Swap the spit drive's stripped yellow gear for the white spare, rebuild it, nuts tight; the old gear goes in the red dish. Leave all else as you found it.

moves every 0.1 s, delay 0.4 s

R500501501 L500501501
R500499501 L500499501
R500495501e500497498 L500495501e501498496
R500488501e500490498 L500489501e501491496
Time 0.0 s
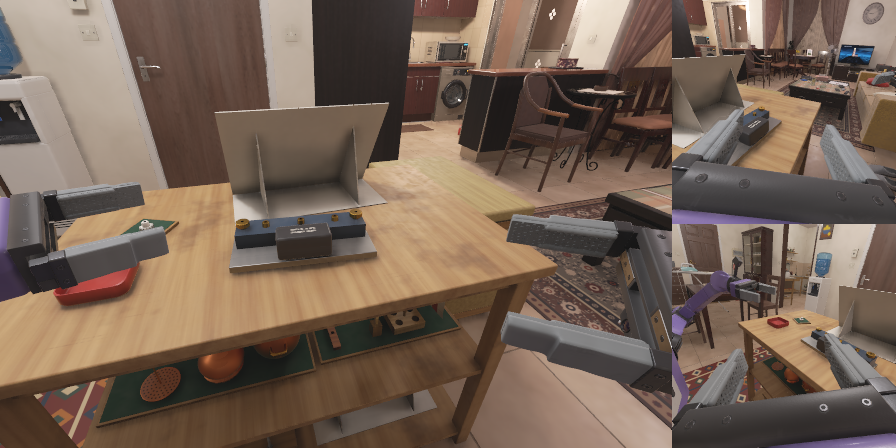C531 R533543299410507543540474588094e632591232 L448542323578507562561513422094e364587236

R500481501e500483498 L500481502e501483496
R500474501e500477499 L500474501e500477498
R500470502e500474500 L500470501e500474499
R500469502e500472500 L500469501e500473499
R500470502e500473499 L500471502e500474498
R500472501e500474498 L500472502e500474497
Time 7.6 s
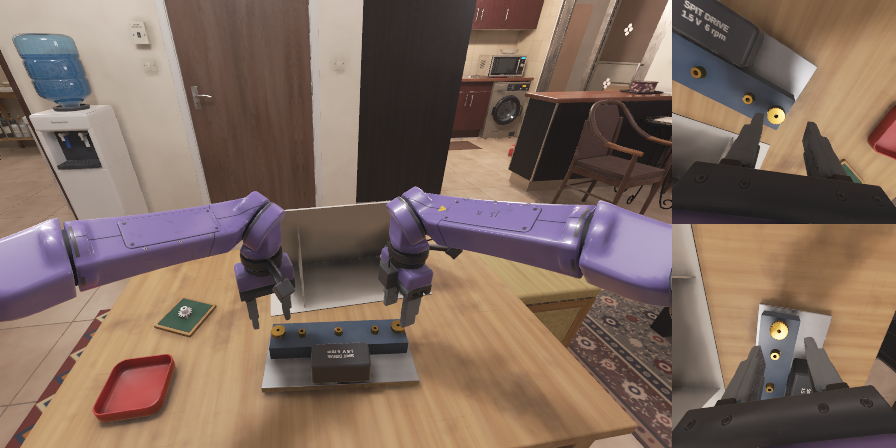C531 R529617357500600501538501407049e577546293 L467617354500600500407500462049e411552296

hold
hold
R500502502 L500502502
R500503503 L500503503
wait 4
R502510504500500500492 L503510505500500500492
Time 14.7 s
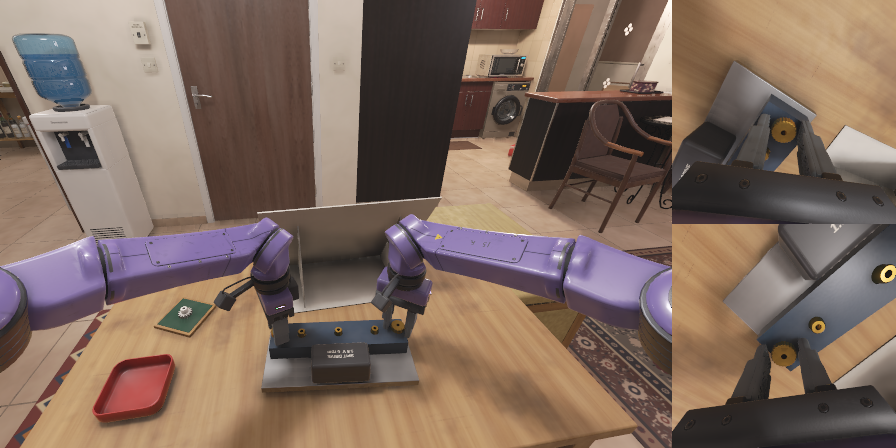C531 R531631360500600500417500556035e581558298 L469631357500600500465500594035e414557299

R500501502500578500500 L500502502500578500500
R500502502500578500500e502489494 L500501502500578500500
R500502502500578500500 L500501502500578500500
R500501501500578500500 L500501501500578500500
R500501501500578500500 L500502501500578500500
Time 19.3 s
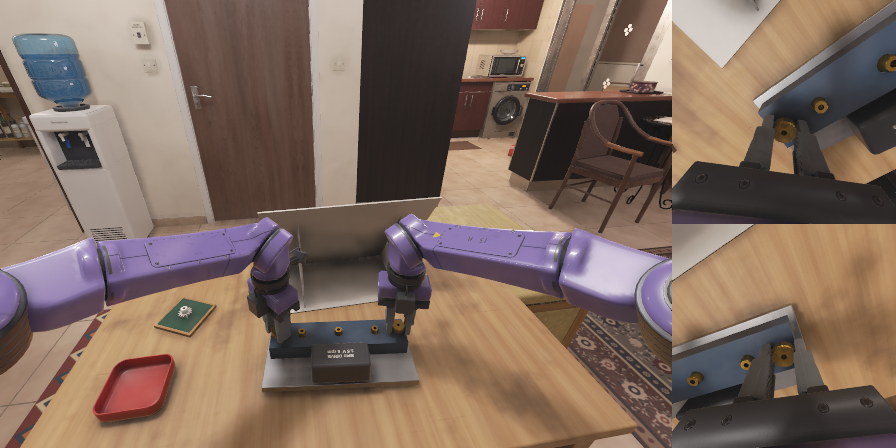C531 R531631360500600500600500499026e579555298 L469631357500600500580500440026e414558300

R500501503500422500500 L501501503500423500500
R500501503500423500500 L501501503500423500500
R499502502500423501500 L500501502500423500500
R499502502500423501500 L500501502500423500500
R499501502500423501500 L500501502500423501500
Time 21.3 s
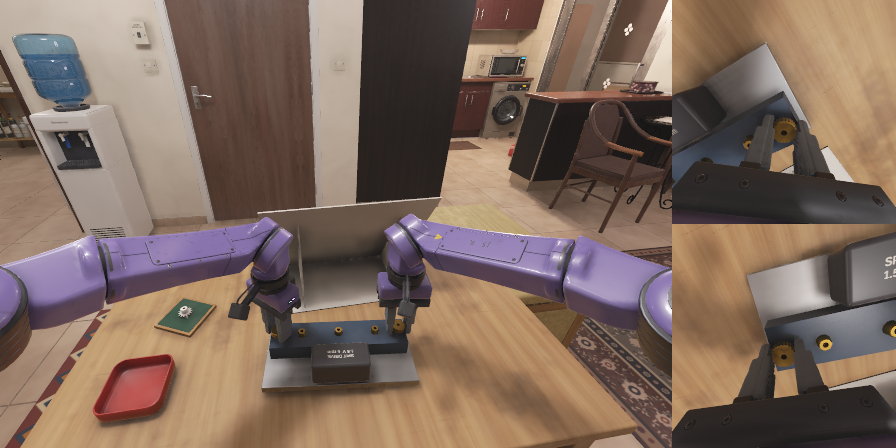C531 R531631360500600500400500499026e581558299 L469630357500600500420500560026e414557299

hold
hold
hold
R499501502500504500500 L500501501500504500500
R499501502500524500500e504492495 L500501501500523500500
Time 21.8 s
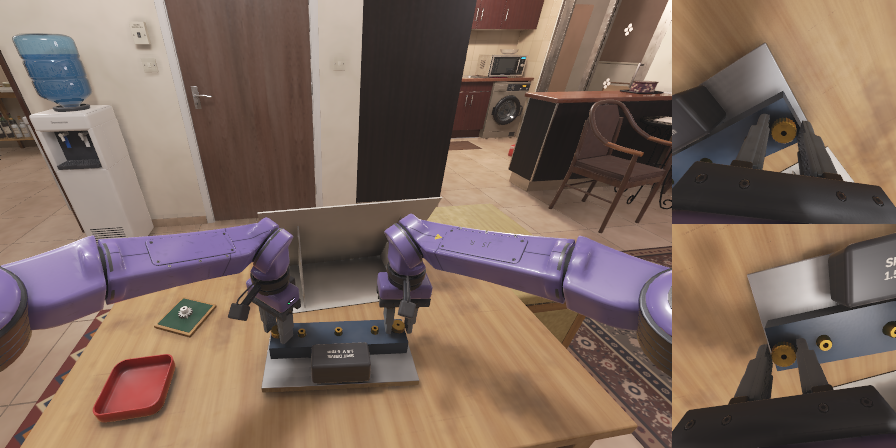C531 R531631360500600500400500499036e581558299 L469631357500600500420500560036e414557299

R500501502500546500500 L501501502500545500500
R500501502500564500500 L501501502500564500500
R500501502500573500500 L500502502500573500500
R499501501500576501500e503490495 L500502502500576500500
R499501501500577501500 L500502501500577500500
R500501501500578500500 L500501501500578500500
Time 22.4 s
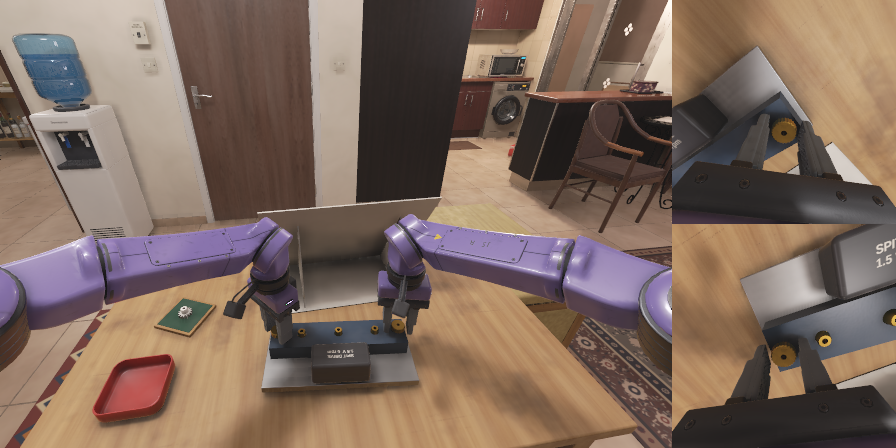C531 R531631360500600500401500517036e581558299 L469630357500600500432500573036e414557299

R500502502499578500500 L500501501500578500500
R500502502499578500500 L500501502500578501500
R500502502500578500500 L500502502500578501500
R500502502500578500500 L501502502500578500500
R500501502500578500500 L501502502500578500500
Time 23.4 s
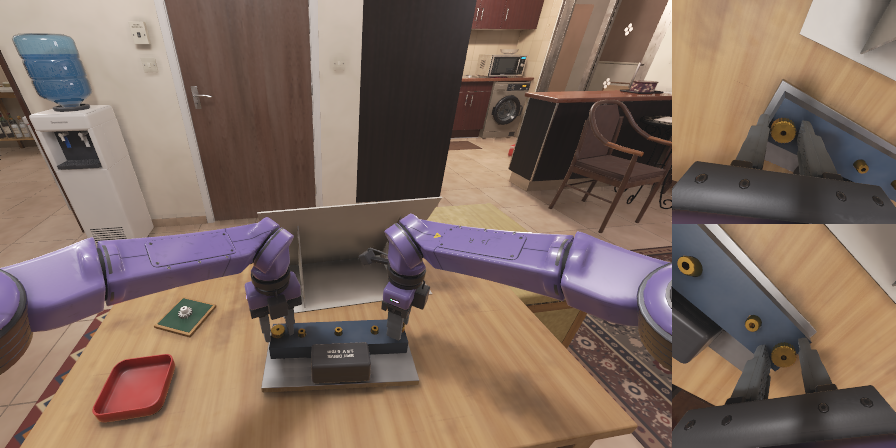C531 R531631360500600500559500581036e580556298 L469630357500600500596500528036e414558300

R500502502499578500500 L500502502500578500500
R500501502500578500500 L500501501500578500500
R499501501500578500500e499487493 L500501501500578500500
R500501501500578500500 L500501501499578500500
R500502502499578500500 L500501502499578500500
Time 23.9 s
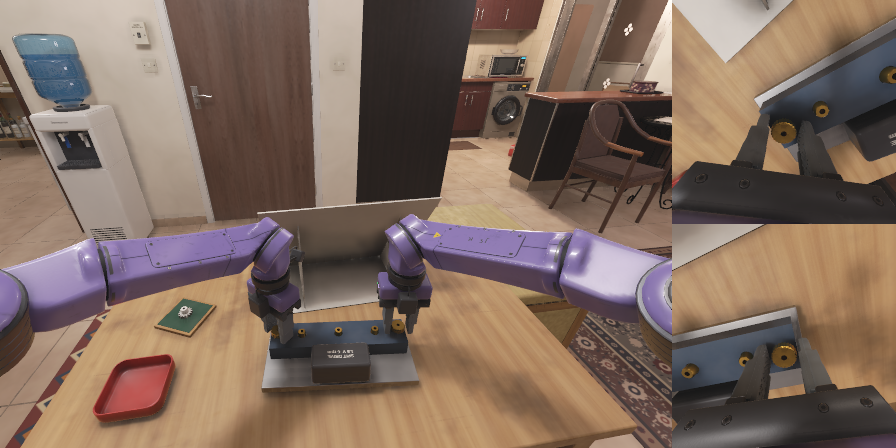C531 R531631360500600500599500490036e579554298 L469631357500600500573500431036e414559300

R500502502499578500500 L500501502499578500500
R500502502499578500500 L501502502500578500500
R500501502500578500500 L501502502500578500500
R500501502500578500500 L500502502500578500500
R500501502500578500500e497484492 L500501502499578500500
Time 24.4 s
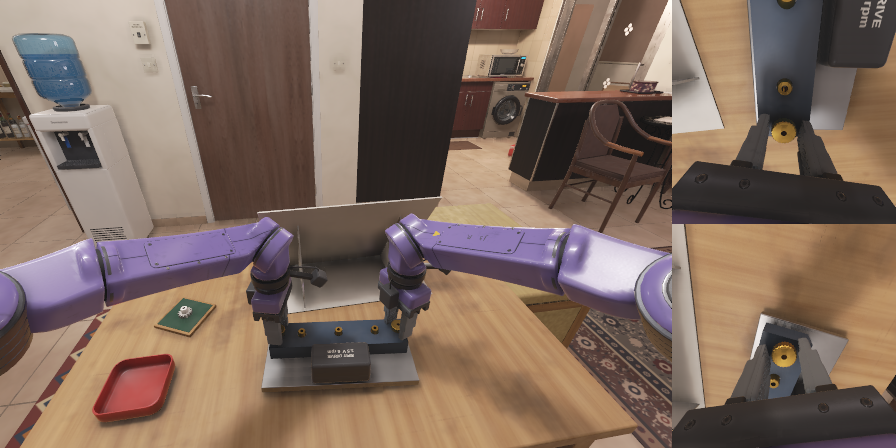C531 R531631360500600500541500409036e577552297 L469630357500600500478500403036e413559300

R499501502499574500500 L500502502499575500500
R500501502500555500500 L500502502499555500500
L500502501500533500500
R500502501500514500500
R500502501500504500464 L500501501500505500464
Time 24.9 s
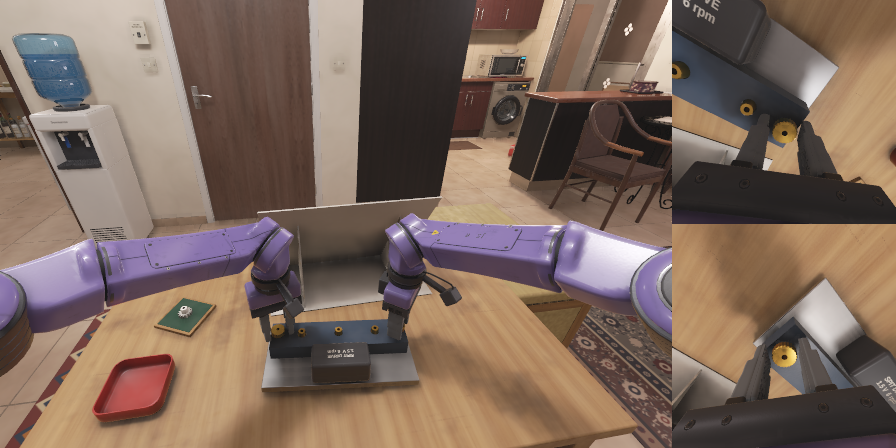C531 R531631360500600500442500418036e575550297 L469630357500600500405500470036e413559300

L500501502
hold
hold
hold
hold
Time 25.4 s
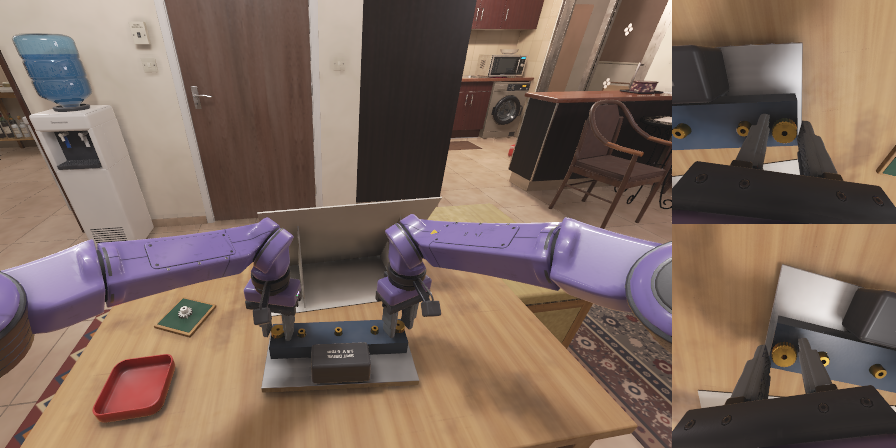C531 R531631360500600500411500454028e574549296 L469631357500600500402500518036e413559300

hold
hold
R500501502500496500500 L501501501500496500500
R500501502500477500500 L501501501500477500500
R500501502500455500500 L501501501500454500500
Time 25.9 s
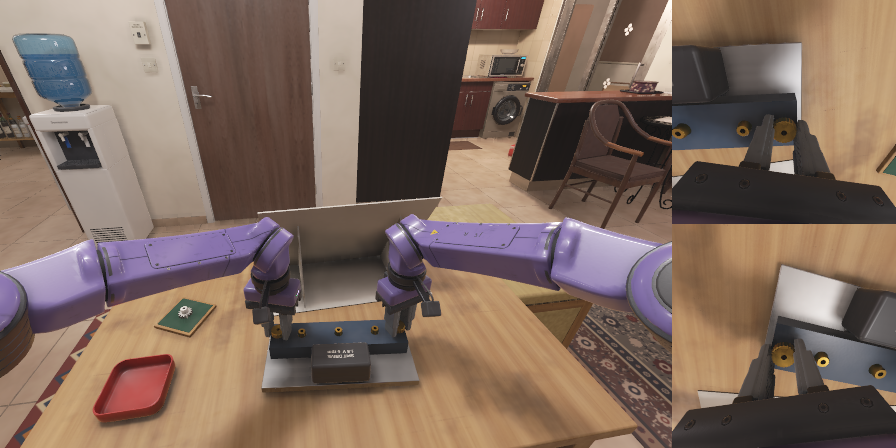C531 R531631360500600500411500454026e574549296 L469631357500600500402500519026e413559300

R500501502500436500500 L501501501500436500500e496492495
R500501502500427500500 L501501501500427500500
R500501502500424500500 L501501501500423500500
R500501502500423500500 L501501502500422500500
R500501502500422500500 L501501502500422500500
R500501502500422500500 L501501502500422500500
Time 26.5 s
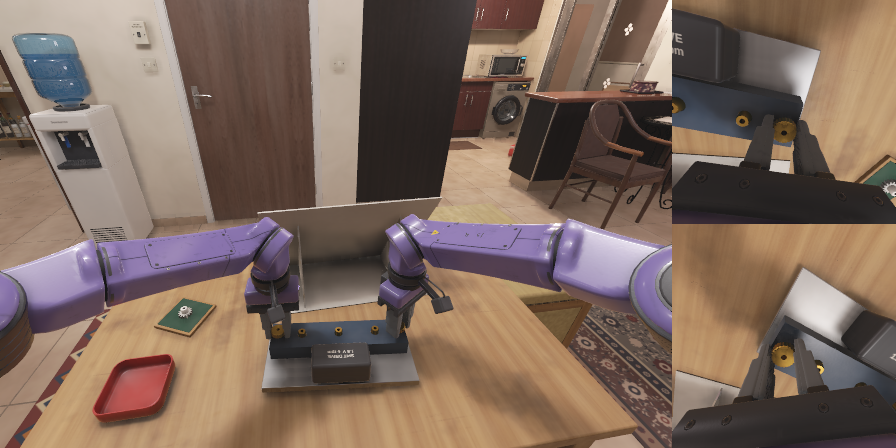C531 R531631359500600500433500426026e575550296 L469630357500600500402500483026e413559300

R500501502500422500500 L501501502500422500500
R500501502500422500500 L501501502500422500500
R500501502500422500500e508496496 L501501502500422500500
R500501502500422500500 L501501502500422500500
R500501502500422500500 L501501502500422500500
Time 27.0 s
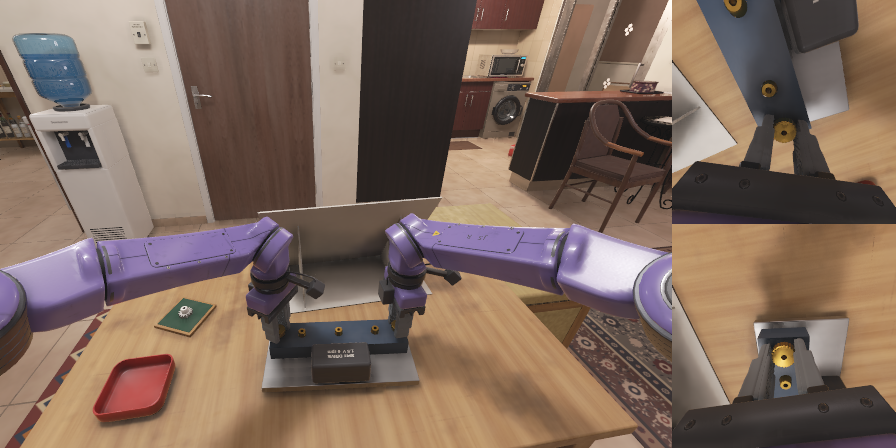C531 R531631360500600500529500404026e577552297 L469630357500600500464500407026e414558300

R500501502500422500500 L501501502500422500500
R500501502500422500500 L501501502500422500500
R500501502500422500500 L501501502500422500500e497492495
R500501502500422500500 L501501502500422500500
R500501502500422500500 L501501503500422501500
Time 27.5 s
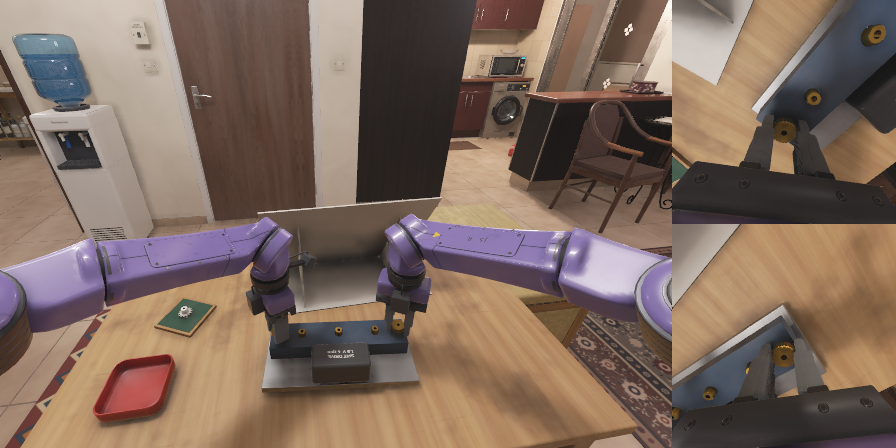C531 R531631360500600500597500476026e579554298 L469631357500600500562500422026e413559300

R500501502500422500500 L501501503500422501500
R500501502500421500500e507495496 L501501503500422500500
R500501502500421500500 L501501502500421500500
R500501502500422500500 L500501502500421500500
R500501502500422500500 L500501502500422500500
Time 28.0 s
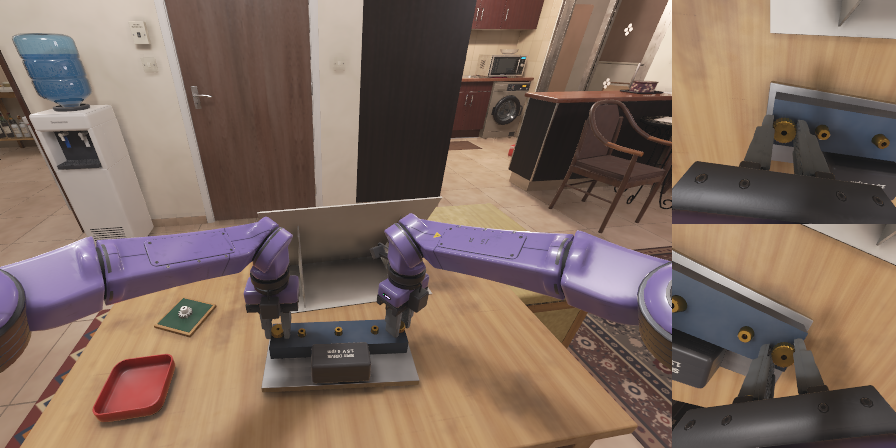C531 R531630360500600500570500572026e580556298 L469630357500600500599500514026e414558299

R500501502500422500500 L500501502500422501500
R500501502500422500500 L500501502500422501500
R500501502500422500500 L500501502500422501500
R500501502500422500500 L500501502500422500500
R500501502500425500500 L500501502500425500500
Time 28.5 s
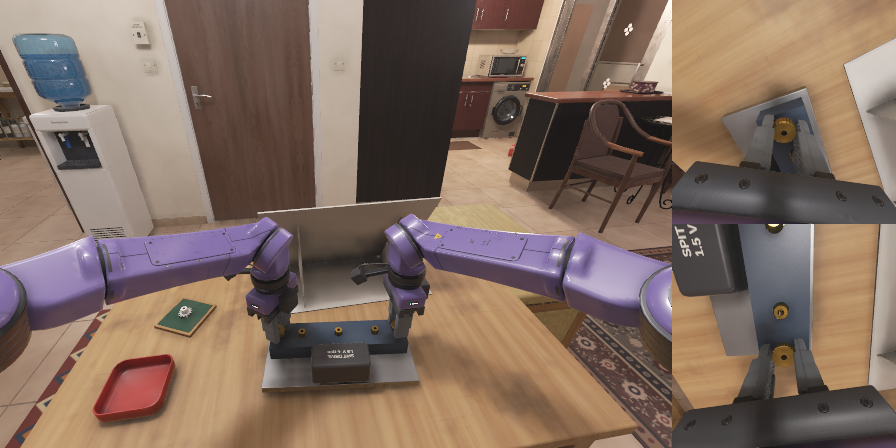C531 R531631360500600500473500596026e581557298 L469630357500600500538500593026e414557299

R500501502500445500500 L500501502500445500500
R500501502500467500500 L500501502500467500500
hold
hold
hold
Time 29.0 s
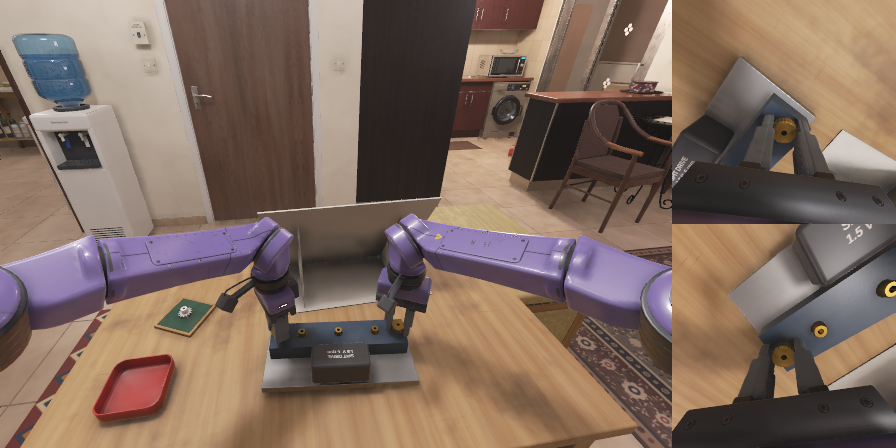C531 R531631360500600500404500526026e582558298 L469630357500600500440500580026e414557299

hold
R500501502500500500510 L500501502500500500510
R500501502500500500509 L500501502500500500509
hold
R500502502
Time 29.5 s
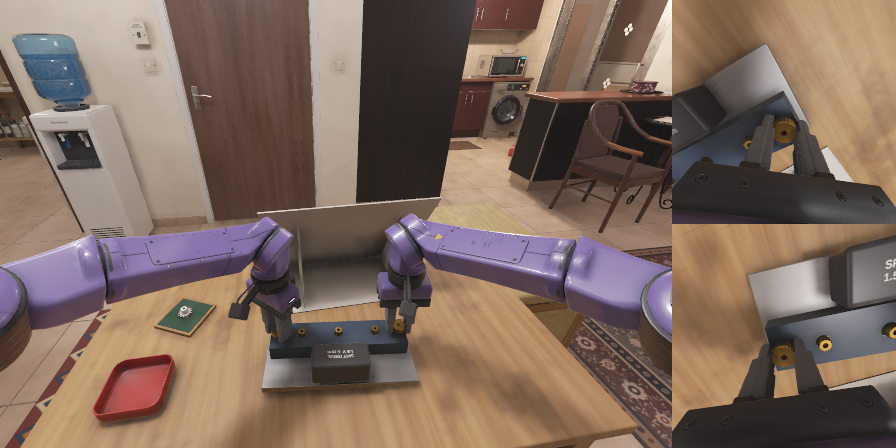C531 R531631360500600500400500498026e582558298 L469630357500600500420500559026e414557299

R500502502500504500500 L501502501500504500500
R500502502500523500500 L501502501500523500500
R500502502500546500500e503491495 L501502501500546500500
R500502502499564500500 L500502502500564500500
R499501502499573500500 L500502502500573500500
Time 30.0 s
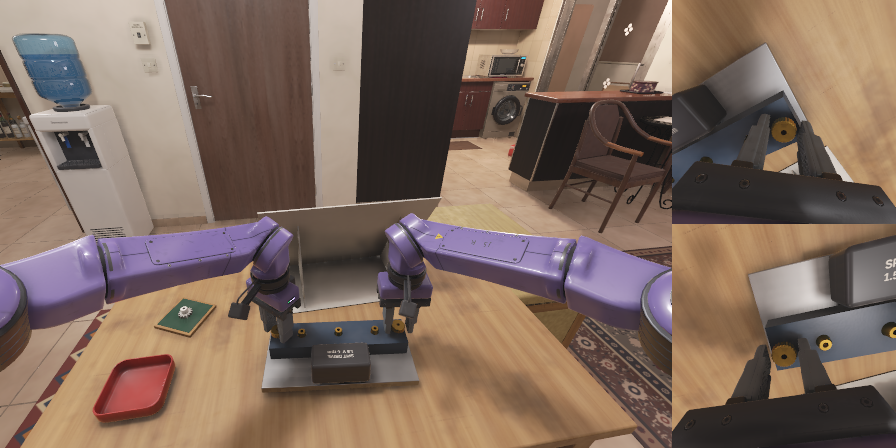C531 R531631360500600500400500498035e582558298 L469630357500600500420500559035e414557299

R499501502499576500500 L500501502500576500500
R499501502500578500500 L500501502500578500500
R500502501500578500500 L500501502500578500500
R500502501500578500500 L500501502500578500500
R500502502500578500500e503489494 L500502502500578500500
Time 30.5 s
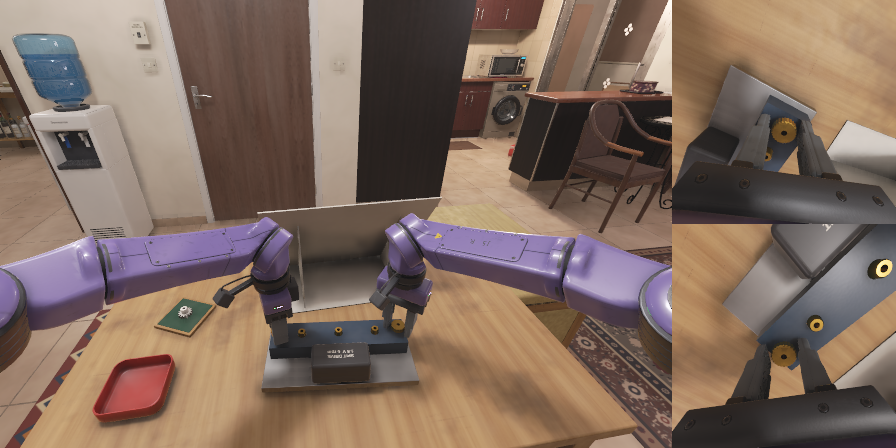C531 R531631360500600500420500560035e581557298 L469630357500600500473500596035e414557299

R500501502500578500500 L500502502500578500500
R500501502500578500500 L500502501500578500500
R500501502500578500500 L500501501500578500500
R500501502500578500500 L500501501500578500500
R500501502500578500500 L501502502500578500500
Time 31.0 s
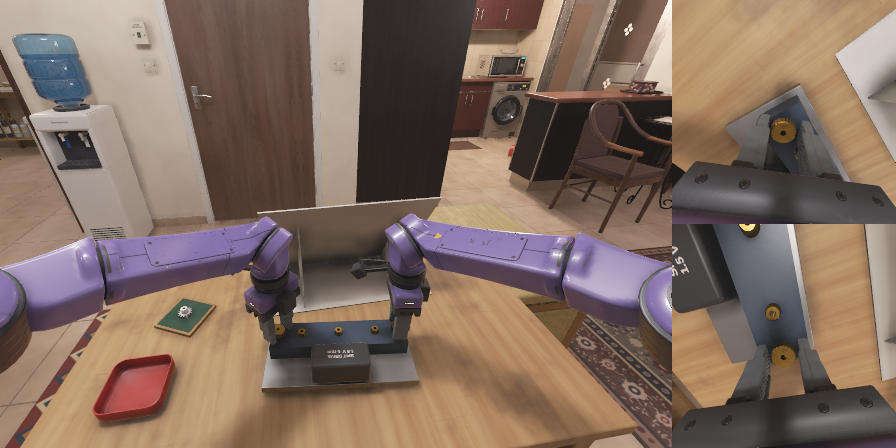C531 R531631360500600500511500599035e581557298 L469630357500600500569500572035e414558299

R499501502500578500500 L500502502500578500500
R499502502500578500500 L500502502500578500500
R499502502500578500500e500488494 L500501502500578500500
R500502501499578500500 L500501502500578500500
R500501501499578500500 L500501502500578500500
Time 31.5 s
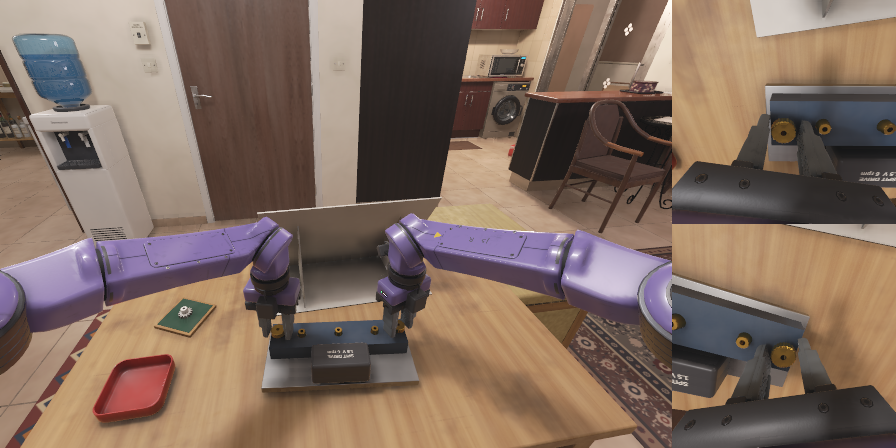C531 R531631360500600500591500541035e580555298 L469630357500600500597500477035e413558299

R500501502500578500500 L500501502500578500500
R500501502500579500500 L500502502500578500500
R500502502500579500500 L500502501500578500500
R500502502500578500500 L500502501500578500500
R500502502499578500500e498487493 L501501501499578500500
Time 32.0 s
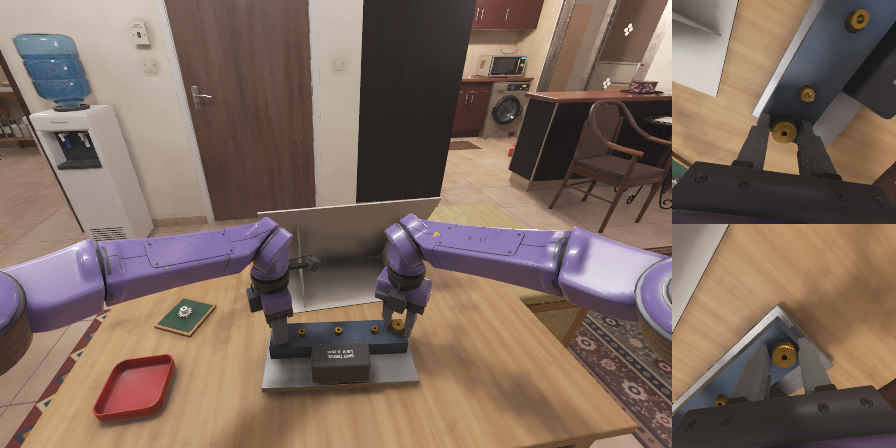C531 R531631360500600500582500442035e578554298 L469630357500600500529500404035e413559300

R500501502499578500500 L501501502499578500500
R499501502500578500500 L501501502499578500500
R500501502500578500500 L500501502500578500500
R500501501500574500500 L500502502500575500500
R500501501500555500500 L500502502500555500500
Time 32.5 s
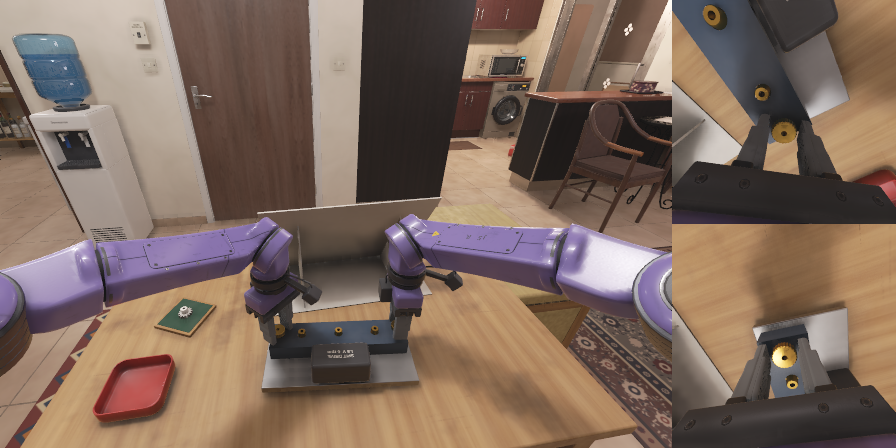C531 R531631360500600500491500400035e577552297 L469630357500600500432500426035e413559300

R500501502500533500500 L500502502500533500500
hold
R500502502499505500465 L500501502500505500465
hold
hold
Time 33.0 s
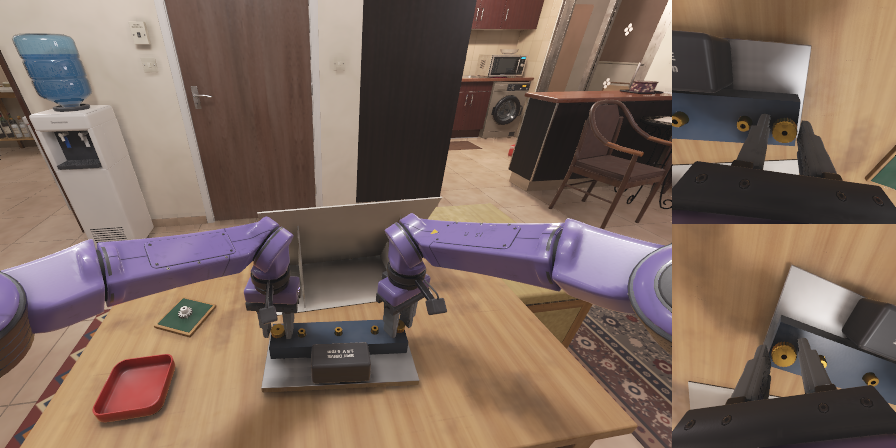C531 R531630360500600500415500448035e574549296 L469630357500600500401500511035e413559300

hold
R500502502500496500500 L500501501500496500500
R500502502500477500500 L500501501500477500500
R500502502500454500500 L500501501500454500500e496491495
R500502502500436500500 L501501501500436500500
R500502502500427500500 L501501501500426500500
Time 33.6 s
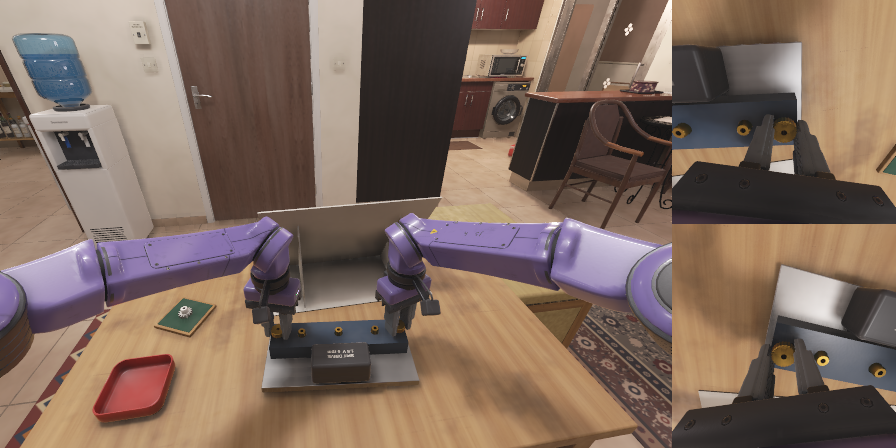C531 R531630360500600500411500455027e574549296 L469630357500600500402500519027e413559300

R500502502500423500500 L501501501500423500500
R500502502500422500500 L501501501500422500500
R500502502500422500500 L501501501500422500500
R500502502500422500500e508497496 L501501501500422500500
R500502502500422500500 L501501501500422500500
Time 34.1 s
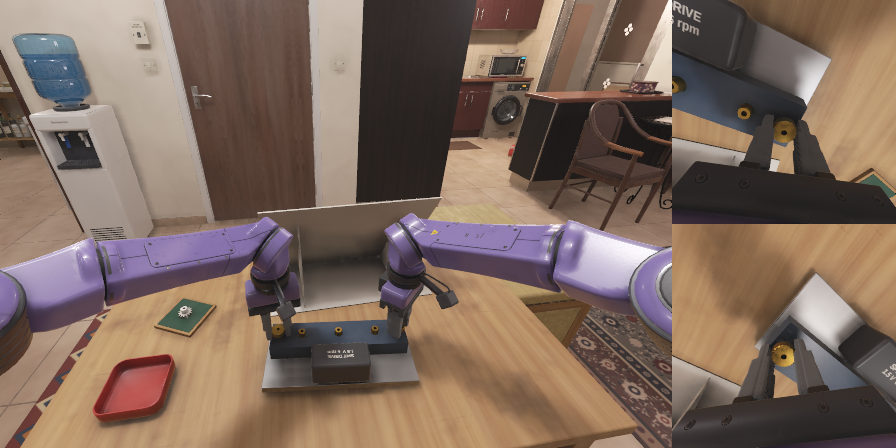C531 R531630360500600500448500414027e576551297 L469630357500600500407500464027e414558300

R500502502500422500500 L501501502500421500500
R500502502500422500500 L502501502500421500500
R500502503500422500500 L502501502500422500500
R500502503500422500500 L502501502500422500500
R500502503500422500500 L501501502500422500500
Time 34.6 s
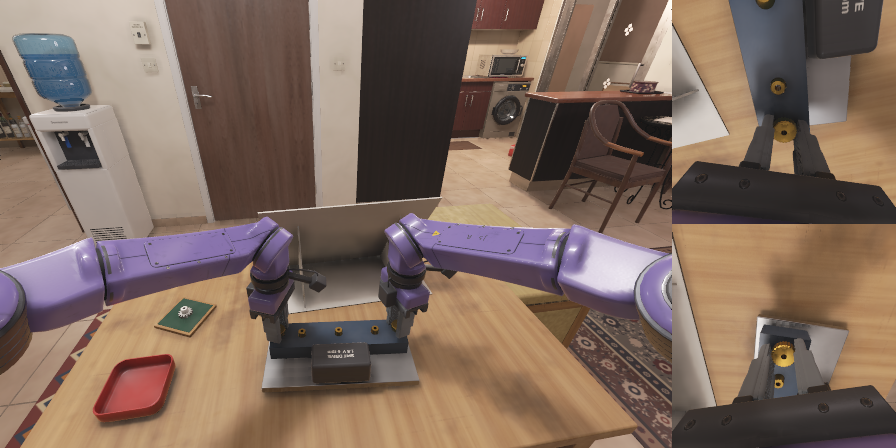C531 R531630360500600500548500412027e578553297 L469630357500600500483500401027e414558300

R500502503500422500500 L501501503500422500500
R500502503500422500500 L501501503500422500500e496492495
R500502503500422500500 L501501503500422500500
R500502503500422500500 L501501503500422500500
R500502503500422500500 L501501503500422500500
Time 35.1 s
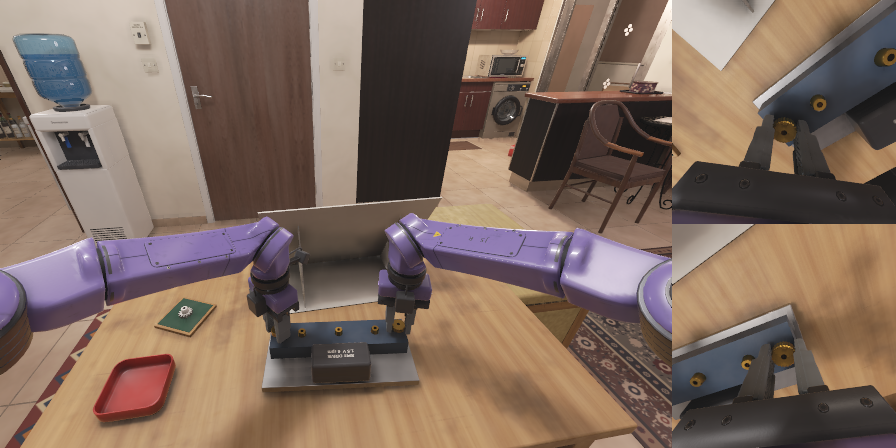C531 R531630360500600500600500496027e579554298 L469630357500600500577500436027e414558300

R500502503500422500500 L501501503500422500500
R500502502500422500500e506494495 L500501503500422500500
R500502502500422500500 L500501503500422500500
R499502502500422500500 L500501503500422501500
R499502502500422500500 L500501503500421501500
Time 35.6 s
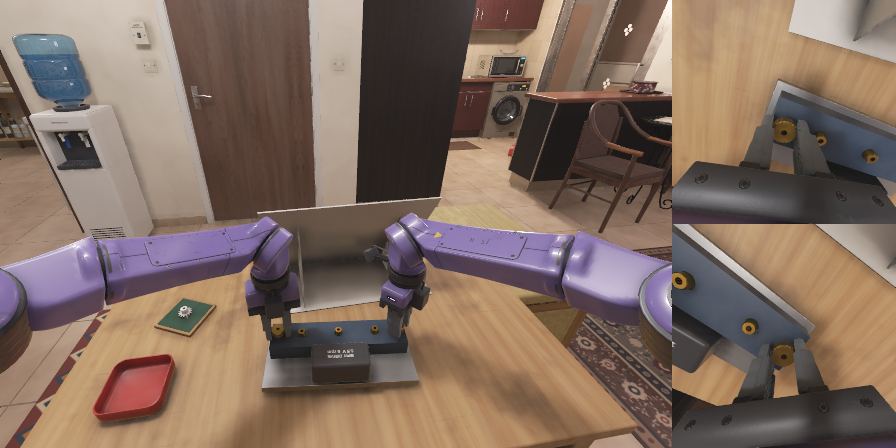C531 R531630360500600500554500584027e580556298 L469630357500600500594500534027e414558300

R499502502500422500500 L500501502500421501500
R500502502500422500500 L500501502500422500500
R500502502500421500500 L500501502500422500500e497490495
R500502502500425500500 L500501502500426500500
R500502502500445500500 L500501502500445500500
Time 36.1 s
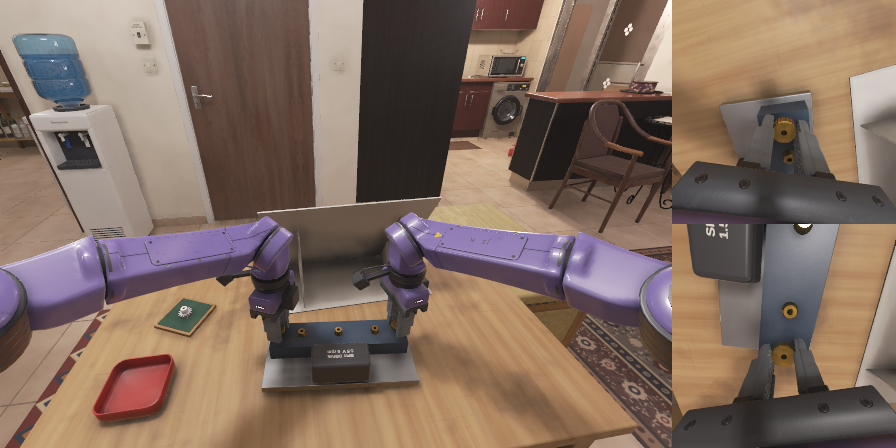C531 R531630360500600500455500589027e581557298 L469630357500600500518500598027e414558299

R500502502500468500500 L500501502500467500500
R500502502500486500500
hold
hold
hold
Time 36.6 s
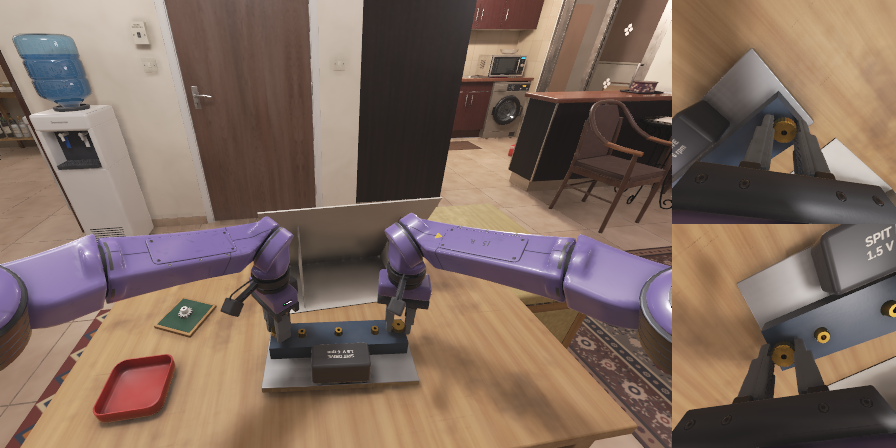C531 R531630360500600500401500511027e581558298 L469630357500600500428500569027e415557299

R500502502500500500510 L500501501500500500510
R500502502500500500509 L500501501500500500509
R500502502500504500500 L500501501500504501500
R499501502500523500500 L500502502500522501500
R499501502500545500500 L500502502500544500500
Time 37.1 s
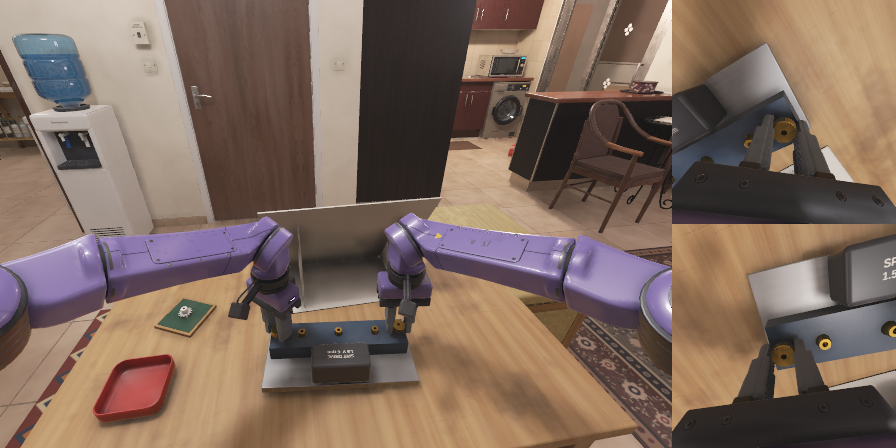C531 R531630360500600500400500499027e581558298 L469630357500600500420500559027e415557299

R500501502500563500500 L500502502500562500500
R500501502500572500500 L500502502500571500500
R500501502500576500500e504490494 L500502501500574500500
R500501502500577500500 L500501501499574500500
R500501502500577500500 L500501501499575500500
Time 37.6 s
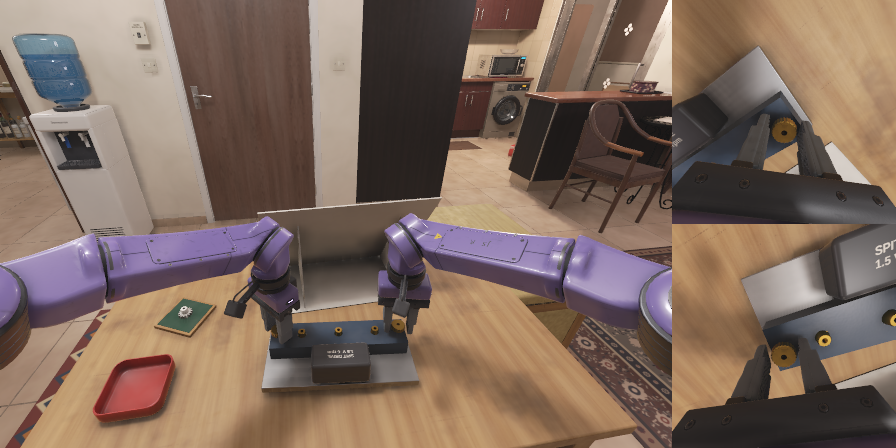C531 R531631360500600500401500517036e581558299 L469630357500600500431500573036e415556299

R500502501500577500500 L500501502500575500500
R500502501500577500500 L501501502500575500500
R500502501500577500500 L501501502500575500500
R499502502500578500500e502490494 L500501502500575500500
R499502502500578500500 L500502502500575500500
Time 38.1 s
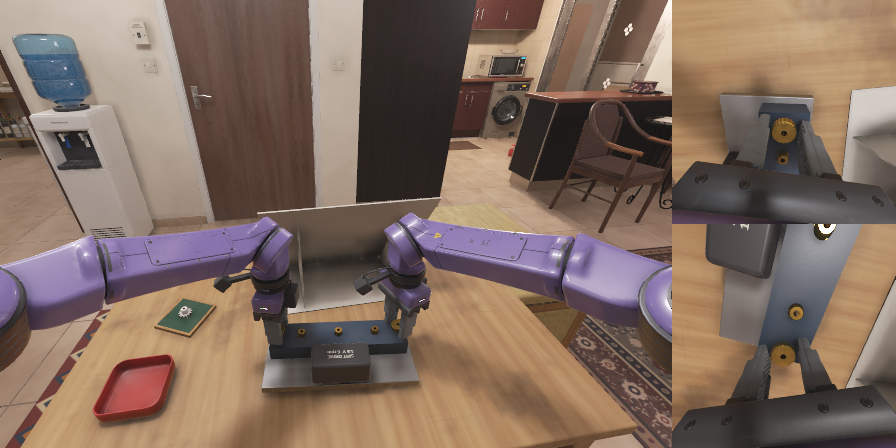C531 R531630360500600500459500591036e581557298 L469630357500600500520500598036e414557299

R499501502500578500500 L500502502500575500500
R500501502500577500500 L500502502500575500500
R500501502500577500500 L500501502500575500500
R500502502500577500500 L500501502500575500500
R500502502500577500500 L500502502499575500500
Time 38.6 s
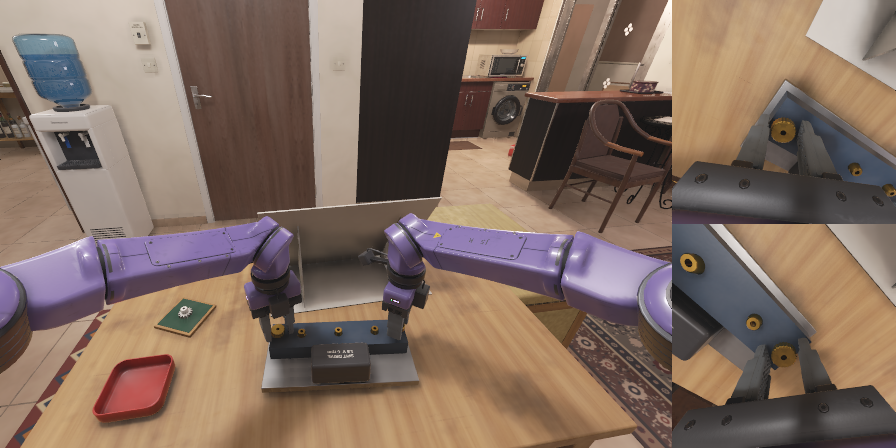C531 R531631360500600500558500582036e580556298 L469630357500600500593500536036e414558299

R500501502500577500500e501488494 L500502501499572500500
R500501502500577500500 L500502501499553500500
R500501502500577500500 L500501501500532500500
R499501501500578500500 L500501502
R500502501500574500500
